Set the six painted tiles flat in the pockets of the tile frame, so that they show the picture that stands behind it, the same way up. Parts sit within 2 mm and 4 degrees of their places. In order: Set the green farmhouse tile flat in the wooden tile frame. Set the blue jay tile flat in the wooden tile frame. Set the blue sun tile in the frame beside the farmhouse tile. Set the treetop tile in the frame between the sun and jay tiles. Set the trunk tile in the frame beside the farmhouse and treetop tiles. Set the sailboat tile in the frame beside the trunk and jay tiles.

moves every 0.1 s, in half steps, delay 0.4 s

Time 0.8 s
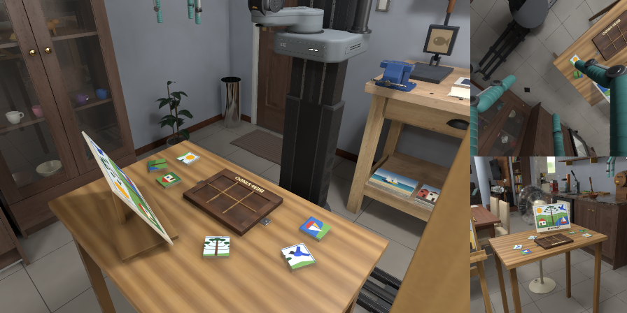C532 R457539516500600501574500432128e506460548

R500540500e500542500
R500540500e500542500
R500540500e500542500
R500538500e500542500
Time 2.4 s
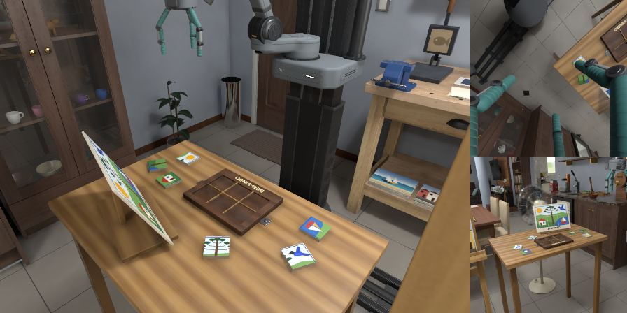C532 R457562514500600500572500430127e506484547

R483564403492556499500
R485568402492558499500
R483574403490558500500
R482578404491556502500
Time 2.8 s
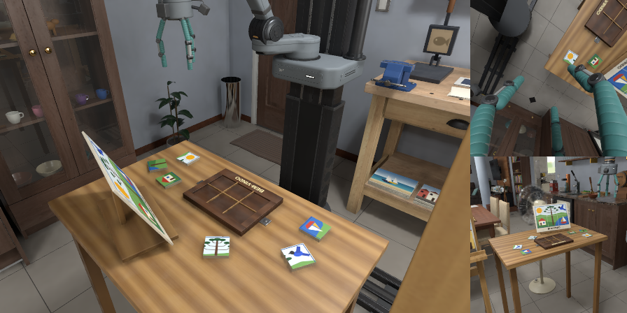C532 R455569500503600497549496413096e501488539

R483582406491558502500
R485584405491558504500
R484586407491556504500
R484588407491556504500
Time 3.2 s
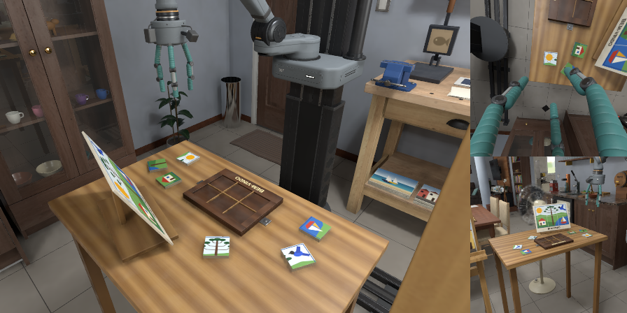C532 R452584480502600492509491401085e495495524

R484592407492558506500
R485592412492556506500
R488584422493550508500
R490570435493542508500
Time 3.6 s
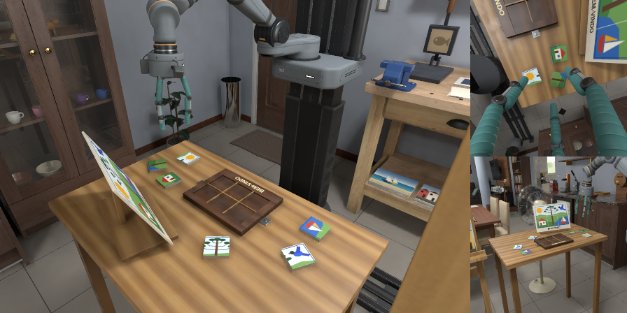C532 R449603460497599487468487406085e491507509

R491548454495528506500
R494530472496516505500
R495512486497508502500
hold
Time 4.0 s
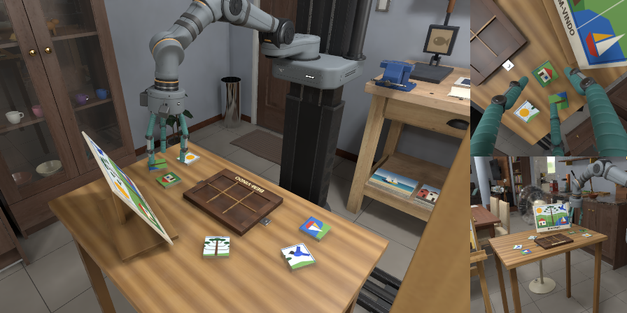C532 R447622442489598487435483426085e491523494

hold
hold
R492514503
R486528505501500502500
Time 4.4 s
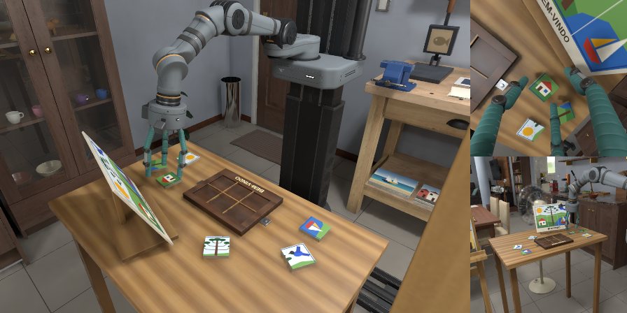C532 R446627437485598486427480435085e492532489

R488536507
R494532502
R498522501
R500512500500498500481
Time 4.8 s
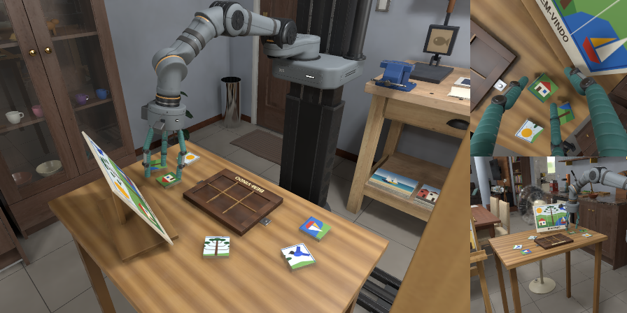C532 R445629437485598486427479434085e492532489

hold
hold
hold
hold
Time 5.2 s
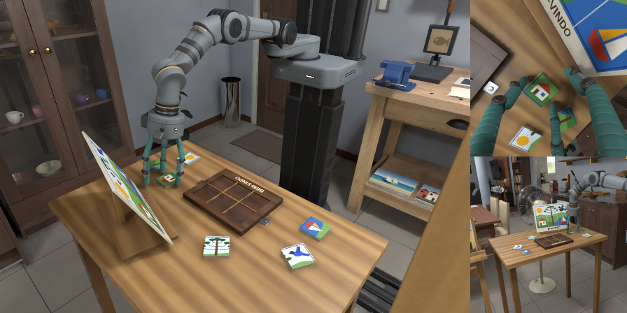C532 R444635438484598487427479434085e490537488

hold
R499498498498500501494
R499490498
R501478502500500500500
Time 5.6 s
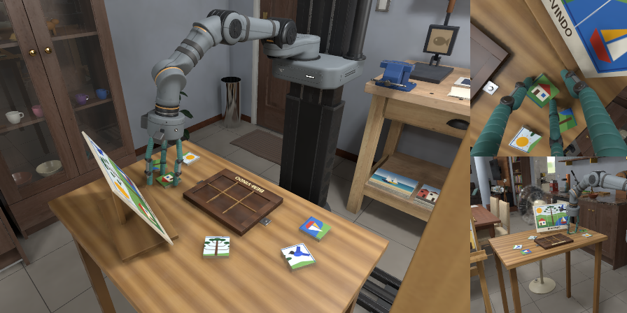C532 R444635438485598486428480434068e490538488

R512466506
R529460509504498499505
R556460516507494500500
R581470522509492498500
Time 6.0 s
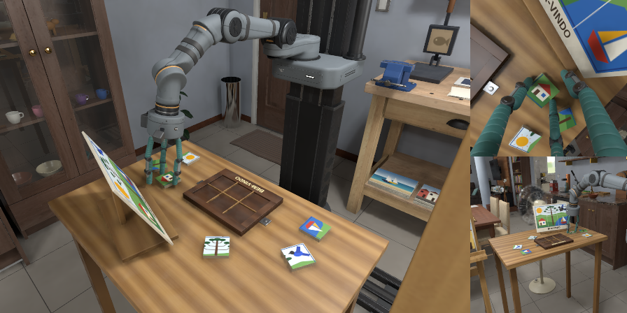C532 R444634438484598486428479434068e490537488

R592486527510490500500
R587504528510490500500
R567512520509492498500
R539510513
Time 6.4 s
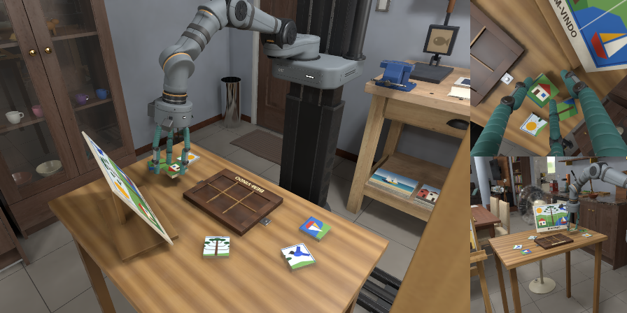C532 R452626440484598488430480431068e494526489

R519506506
hold
R500500500
hold
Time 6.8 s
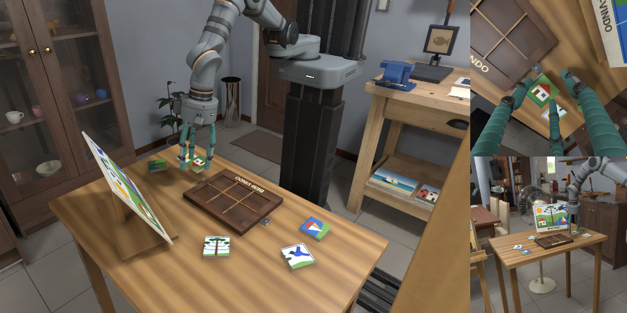C532 R468626445485599492434484426068e504515489

B500501500
B500507500
B500520500
B500534500
B500547500
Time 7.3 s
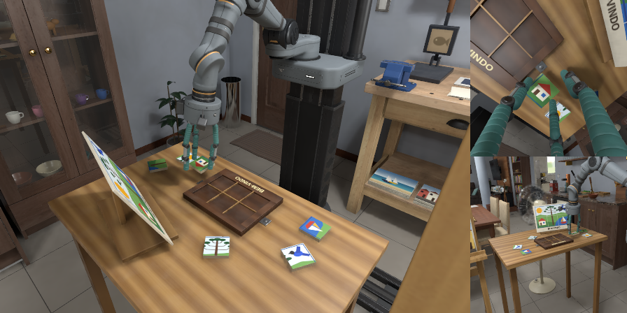C532 R469627446485599493434485426068e505515488

B500556500
B500561499
B500561499
B500560499
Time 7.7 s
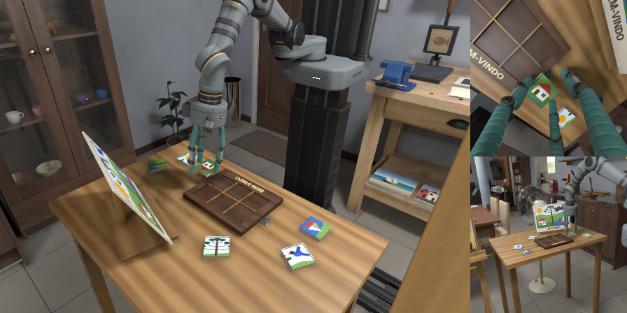C532 R476627439486599492434485426068e510515483

B500553500
B500544500
B500531500
B500518500
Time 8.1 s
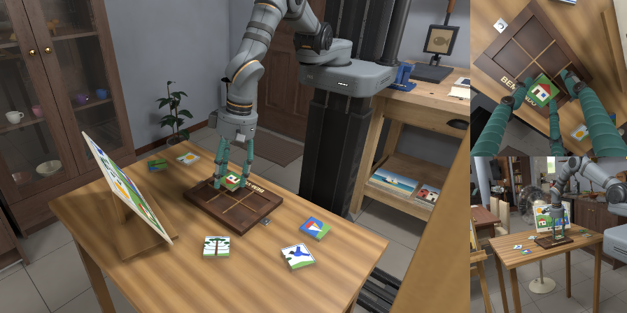C532 R496627421485599493434485426068e529515466

hold
hold
hold
hold
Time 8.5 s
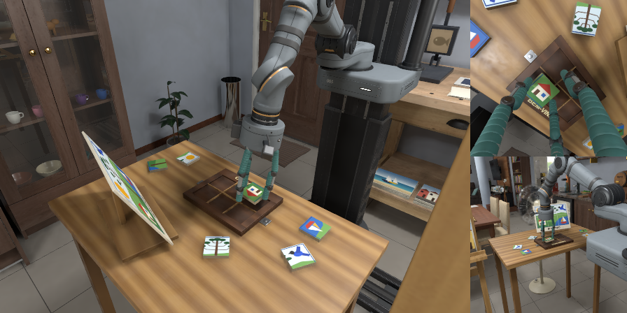C532 R509627409485599493434485426068e543515452

hold
hold
hold
hold
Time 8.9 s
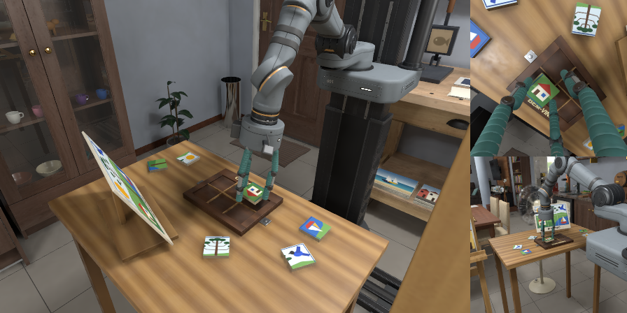C532 R508627410485599493434485426068e544515452

R502510496502498499500
R502518493
R504522495503498500500
R500518497
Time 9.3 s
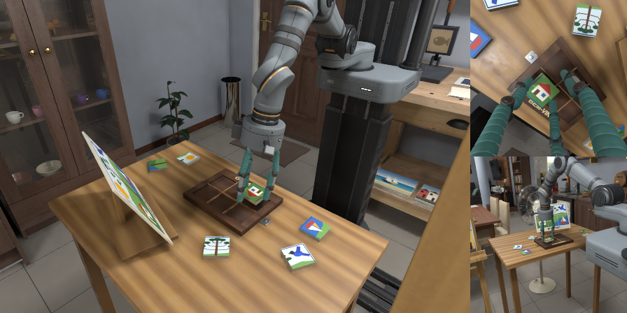C532 R508627410485599493434485426068e544515452

R499510496500500500500
R500504493
R501502494494500499500
R499504498490500500500
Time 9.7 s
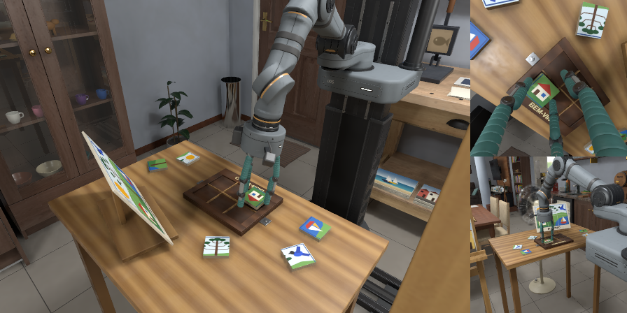C532 R509630408486599494435486425068e544517450

R500504500487500499500
R500504500490500500510
R500504500494500499509
hold
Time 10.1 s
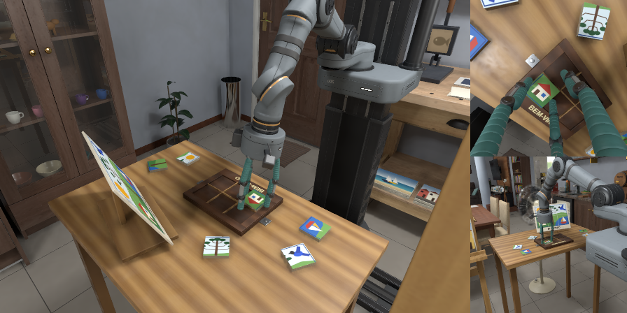C532 R509631408486599492435485426068e543519449

hold
hold
hold
hold
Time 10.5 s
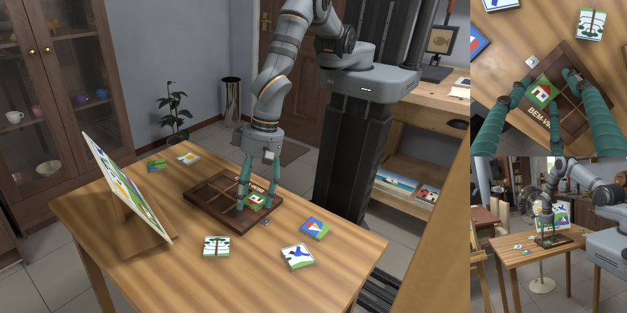C532 R509632408486598485435480427077e542517452

R498492501500500500508
R499484498
R505474489498504501500
R512470479500508503500
R522468459498514504500
R531468435495520504500
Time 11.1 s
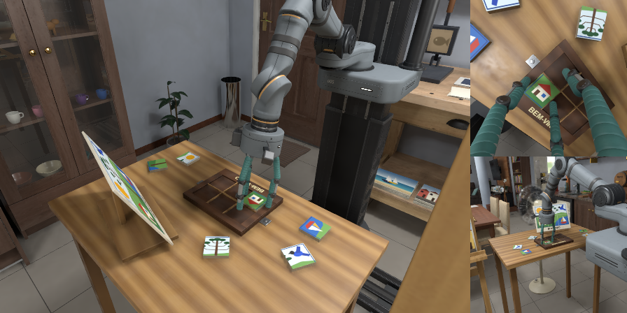C532 R509632408487598486435480427078e542516452

R543476414495528506500
R548486403494534509500
R553500397494534509500
R553512399494534509500
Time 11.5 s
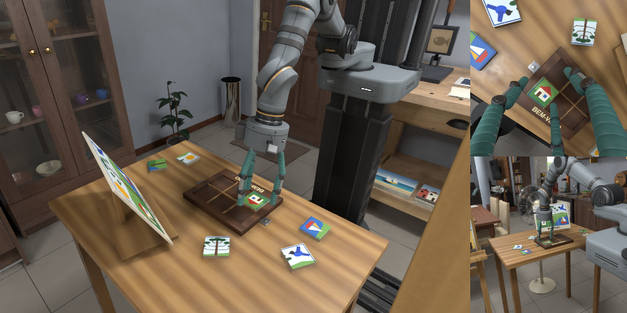C532 R511625404484598485431478431085e546513451

R544522411494530509500
R534524425496526508500
R524520448496516505500
R516512468498510504500
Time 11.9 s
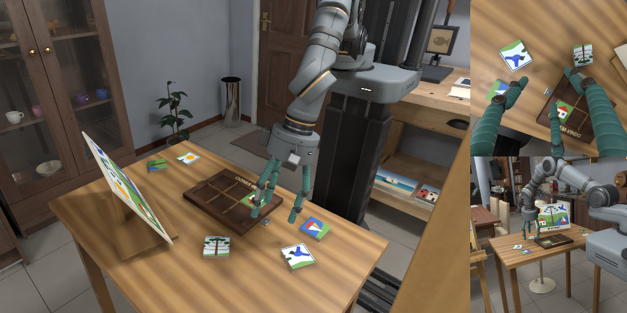C532 R521622384476596486418472450085e559519439

R505504486
hold
hold
hold
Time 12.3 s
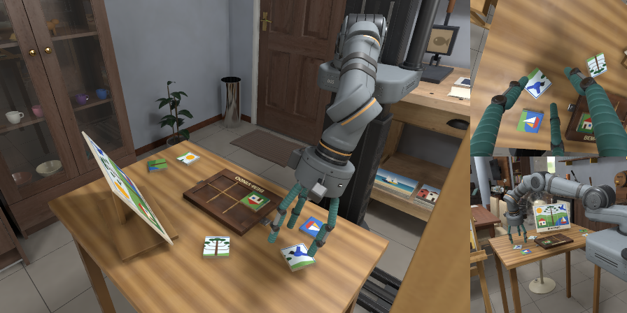C532 R529627368469594489412467467085e569536428

R496512495497500500500
R494524495
R493530498
R496526498
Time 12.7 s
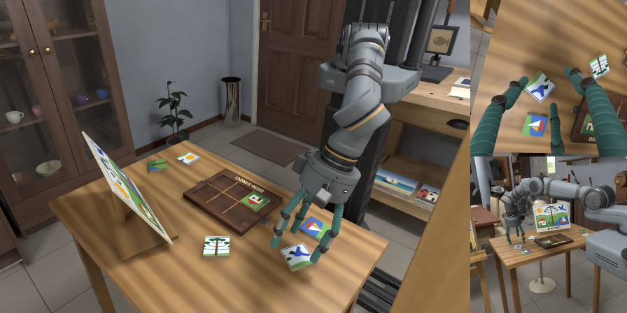C532 R530627366468594489411466468085e570539427

R499520498
R500512497500500500481
hold
hold
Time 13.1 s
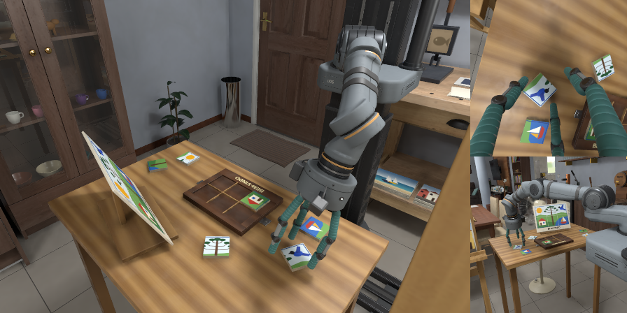C532 R529632366468594489411466469085e570542427

hold
hold
hold
R500500500500500500494
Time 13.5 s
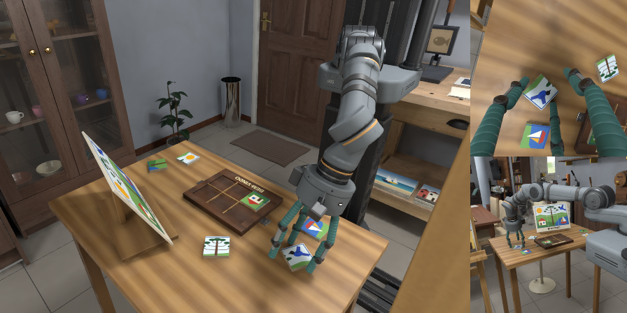C532 R529634365468594489411466469078e569545427

R500490500
R498478501500498500500
R493466508500490500500
R483460517500480500505
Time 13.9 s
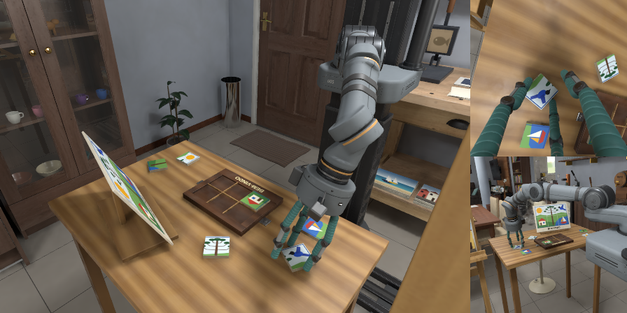C532 R529634365468594489411466469068e569545427

R465460533502462499500
R448462548502444499500
R437470559503428498500
R433476567504420499500
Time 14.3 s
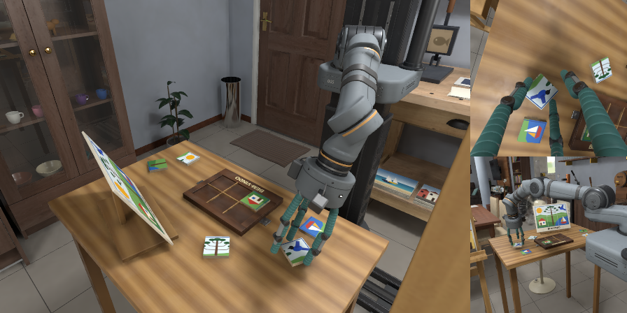C532 R528629366468594487413466464068e569540428

R432484570504420499500e405470580
R435490570504420499500
R434496573503418500500
R434502573503418500500
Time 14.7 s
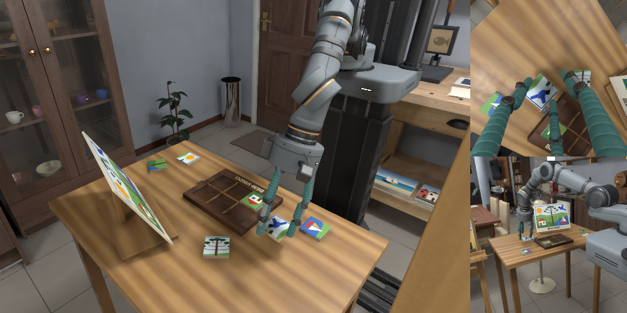C532 R517622376477594476437467430068e558523438

R434506576503416500500
R432514583503410500500
R428518588501408502500
R433520581500416503500
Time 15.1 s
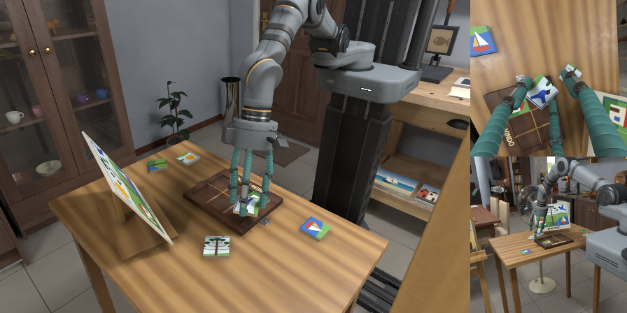C532 R503620392492595470488469406068e539519454

R446518569500430503500
R464514549501450504500
R479510528500470503500
R489504513501486502500
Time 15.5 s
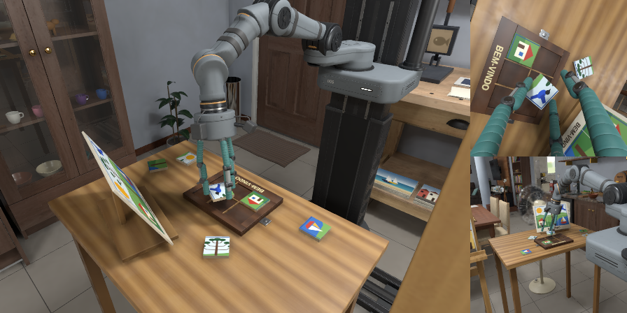C532 R488623409511595472548471417068e521528466

hold
hold
hold
R504510499503502500500
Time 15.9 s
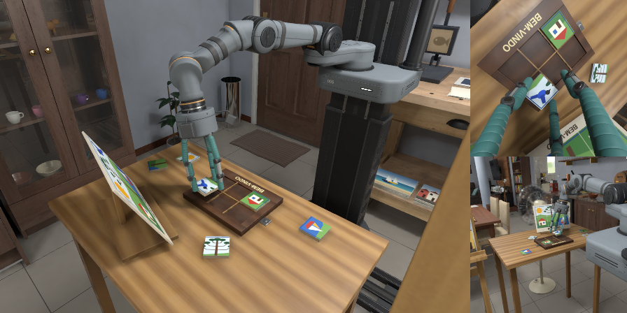C532 R481626418518596476572471437068e513540471

R506518498506502501500
R505522496504502499500
R502518499
R504510502
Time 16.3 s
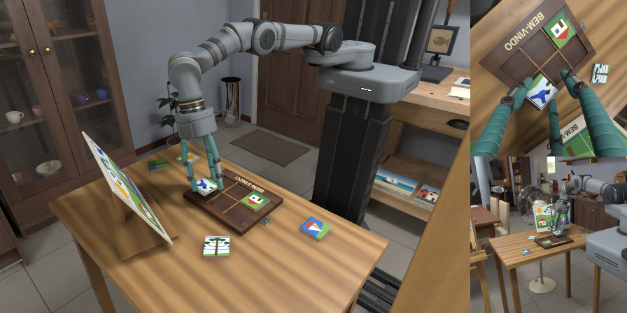C532 R481626419518596477572472437068e513542471

R507502502
R506500501
R504502499
R504504499
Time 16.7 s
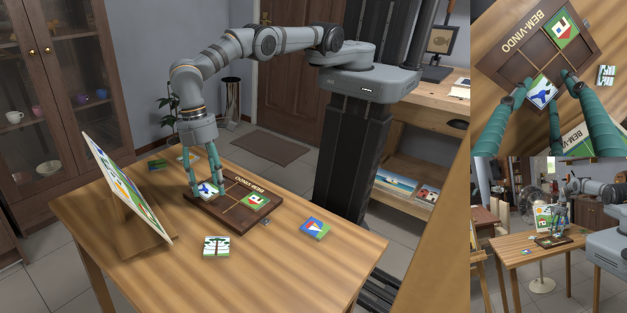C532 R482630418518596479571473435068e514545469

R502504499500500497510
R502502499500500497509
hold
R500500500
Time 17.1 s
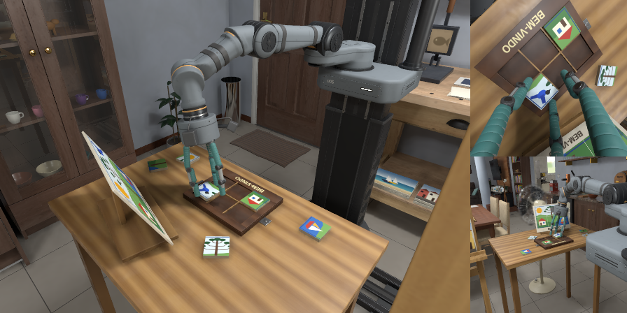C532 R482630419517596479571473435068e514543469

hold
hold
R500494500500500500508
R500484503
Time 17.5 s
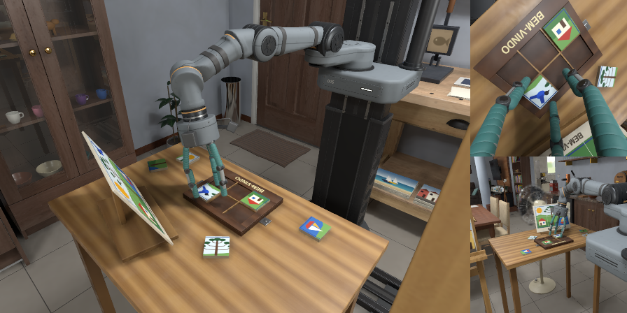C532 R483631418518596479571472435077e514545469

R498474511501500502500
R494470522
R488470541504498502500
R483472562504496502500
R479482583505496504500
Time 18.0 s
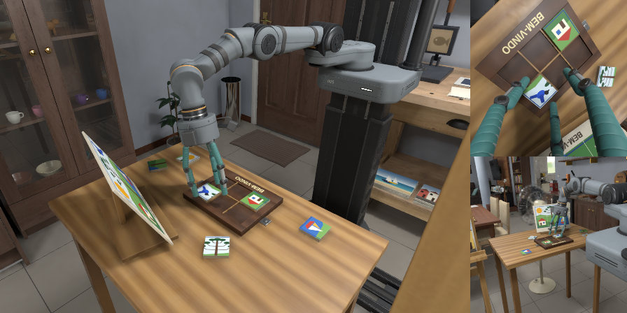C532 R483629418518596479571472435084e514544469

R475492595508496504500
R475506601508496504500
R475518598508496504500
R477524587508496504500
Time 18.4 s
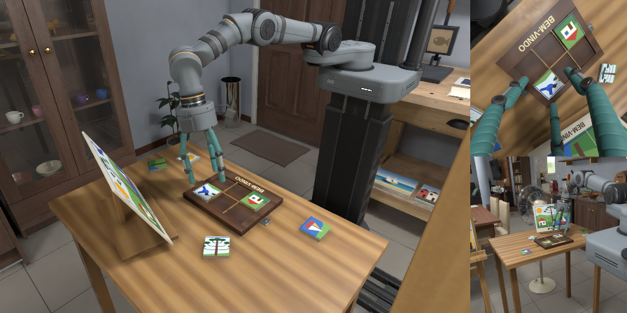C532 R480623427517597482573475436085e513534474

R480524571507496502500
R487522549504498502500
R491514529
R497506512503500500500
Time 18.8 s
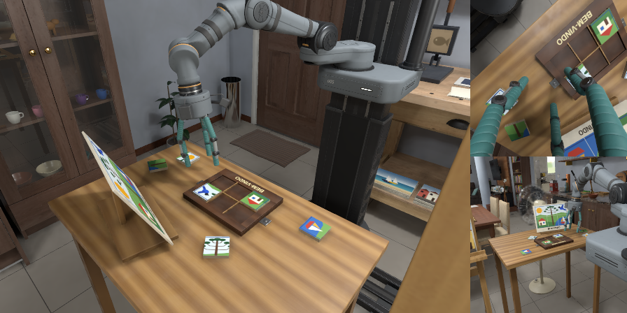C532 R475624447514598487575481437085e510526485

hold
R502500499
hold
hold
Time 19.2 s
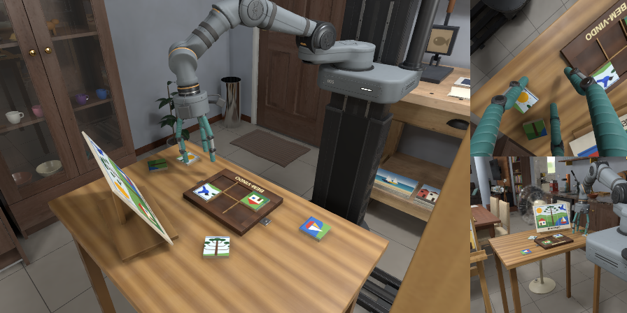C532 R471628459512599489577484438085e507526491

B500498500
B500490500
B500476500
B500466500
